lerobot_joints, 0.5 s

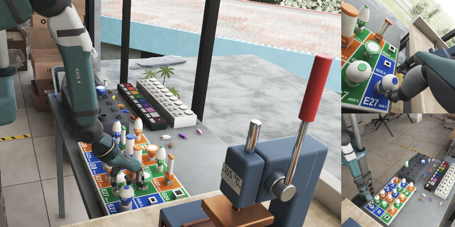R joints -73 59 113 -29 0, 192 493 117, 0 0 -100, 29 96 0, 36, tips 15 12 125, 15 82 125, 6 44 74. Torso joints 937. Base. Camera 1010 195 787, -81 41 -42, 41 91 10
{"j1.pos": -73.3, "j2.pos": 58.9, "j3.pos": 113.2, "j4.pos": -29.0, "j5.pos": 0.1, "grip.pos": 38, "thumb_x.pos": 15.2, "thumb_y.pos": 11.6, "thumb_z.pos": 124.5, "index_x.pos": 15.3, "index_y.pos": 81.8, "index_z.pos": 125.2, "middle_x.pos": 6.3, "middle_y.pos": 43.7, "middle_z.pos": 74.5, "t1.pos": 936.7, "forward.pos": 0.0, "left.pos": 0.0, "turn_left.pos": 0.0}

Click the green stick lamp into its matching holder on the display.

{"j1.pos": -74.6, "j2.pos": 40.9, "j3.pos": 123.0, "j4.pos": -20.9, "j5.pos": -0.3, "grip.pos": 38, "thumb_x.pos": 15.7, "thumb_y.pos": 10.6, "thumb_z.pos": 124.5, "index_x.pos": 15.4, "index_y.pos": 82.2, "index_z.pos": 125.2, "middle_x.pos": 6.3, "middle_y.pos": 43.7, "middle_z.pos": 74.6, "t1.pos": 936.5, "forward.pos": 0.0, "left.pos": 0.0, "turn_left.pos": 0.0}
